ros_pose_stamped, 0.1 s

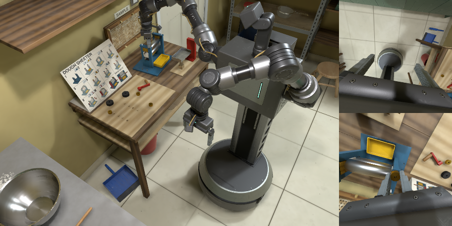R 35 -779 207, 0 0 -100, 74 67 0, 24. L 528 6 329, 0 0 -100, 0 -100 0, 110. Base. Camera 1096 407 1213, -49 -48 -73, -66 75 -5
right_pose: {position: {x: 0.0352, y: -0.7786, z: 0.2070}, orientation: {x: -0.408, y: -0.913, z: 0.000, w: 0.002}}
right_gripper: {position: 0.0242}
left_pose: {position: {x: 0.5278, y: 0.0064, z: 0.3286}, orientation: {x: -1.000, y: 0.000, z: 0.000, w: 0.000}}
left_gripper: {position: 0.1100}
base: {forward: 0.0000, left: 0.0000, turn_left: 0.000}

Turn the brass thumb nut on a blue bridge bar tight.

right_pose: {position: {x: 0.0353, y: -0.7778, z: 0.2067}, orientation: {x: -0.449, y: -0.894, z: 0.000, w: 0.003}}
right_gripper: {position: 0.0342}
left_pose: {position: {x: 0.5277, y: 0.0070, z: 0.3286}, orientation: {x: -1.000, y: 0.000, z: 0.000, w: 0.000}}
base: {forward: -0.0002, left: 0.0001, turn_left: 0.000}
